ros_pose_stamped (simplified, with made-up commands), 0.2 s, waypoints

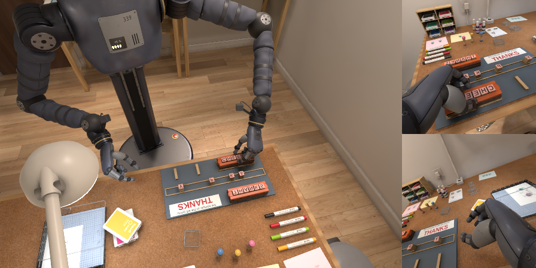R 439 -149 124, 54 61 -57, 75 -66 0, 15, tips 15 26 124, 15 67 125, 6 43 74, -10 40 66, -21 39 60. L 529 237 60, -13 -48 -87, -96 27 -1, 15, tips 15 -26 124, 15 -68 125, 7 -43 74, -10 -40 66, -21 -39 60. Base. Camera 864 -123 811, -53 30 -79, 49 87 0
right_pose: {position: {x: 0.4392, y: -0.1492, z: 0.1244}, orientation: {x: -0.809, y: -0.366, z: -0.420, w: 0.189}}
right_gripper: {position: 0.0146}
right_thumb: {thumb_x: 0.0148, thumb_y: 0.0257, thumb_z: 0.1244}
right_index: {index_x: 0.0151, index_y: 0.0672, index_z: 0.1251}
right_middle: {middle_x: 0.0062, middle_y: 0.0435, middle_z: 0.0742}
right_ring: {ring_x: -0.0099, ring_y: 0.0402, ring_z: 0.0661}
right_little: {little_x: -0.0214, little_y: 0.0389, little_z: 0.0597}
left_pose: {position: {x: 0.5287, y: 0.2374, z: 0.0597}, orientation: {x: 0.584, y: -0.769, z: 0.160, w: 0.204}}
left_gripper: {position: 0.0149}
left_thumb: {thumb_x: 0.0150, thumb_y: -0.0259, thumb_z: 0.1244}
left_index: {index_x: 0.0155, index_y: -0.0683, index_z: 0.1252}
left_middle: {middle_x: 0.0067, middle_y: -0.0434, middle_z: 0.0742}
left_ring: {ring_x: -0.0098, ring_y: -0.0400, ring_z: 0.0660}
left_little: {little_x: -0.0211, little_y: -0.0387, little_z: 0.0598}
base: {forward: 0.0000, left: 0.0000, turn_left: 0.000}

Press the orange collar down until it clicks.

right_gripper: {position: 0.0143}
right_thumb: {thumb_x: 0.0147, thumb_y: 0.0261, thumb_z: 0.1241}
right_index: {index_x: 0.0148, index_y: 0.0677, index_z: 0.1252}
right_middle: {middle_x: 0.0061, middle_y: 0.0434, middle_z: 0.0742}
right_ring: {ring_x: -0.0099, ring_y: 0.0402, ring_z: 0.0658}
right_little: {little_x: -0.0210, little_y: 0.0397, little_z: 0.0590}
left_pose: {position: {x: 0.5283, y: 0.2366, z: 0.0586}, orientation: {x: 0.584, y: -0.769, z: 0.160, w: 0.204}}
left_gripper: {position: 0.0080}
left_thumb: {thumb_x: 0.0151, thumb_y: -0.0297, thumb_z: 0.1239}
left_index: {index_x: 0.0150, index_y: -0.0647, index_z: 0.1247}
left_middle: {middle_x: 0.0067, middle_y: -0.0433, middle_z: 0.0738}
left_ring: {ring_x: -0.0098, ring_y: -0.0400, ring_z: 0.0649}
left_little: {little_x: -0.0209, little_y: -0.0392, little_z: 0.0593}
